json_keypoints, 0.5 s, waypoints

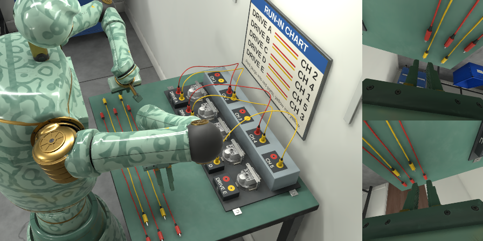R 323 -220 100, 0 -54 -84, 99 -9 6, 18. L 320 266 82, 3 52 -85, -100 -4 -6, 18. Base. Camera 124 -855 1052, 25 66 -71, 94 -35 0
{"right": {"points": [323.1, -155.8, 200.9, 304.1, -218.4, 98.5, 341.9, -222.0, 100.7]}, "left": {"points": [316.9, 203.6, 184.3, 301.3, 265.3, 80.8, 339.2, 266.8, 83.0]}, "base": [0.0, 0.0, 0.000]}

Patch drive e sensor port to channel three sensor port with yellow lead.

{"right": {"points": [305.4, -143.6, 172.0, 283.6, -214.7, 75.9, 321.6, -216.0, 75.7]}, "left": {"points": [309.7, 220.6, 172.2, 291.9, 292.6, 75.9, 329.9, 292.1, 76.0]}, "base": [0.1, 0.0, 0.000]}
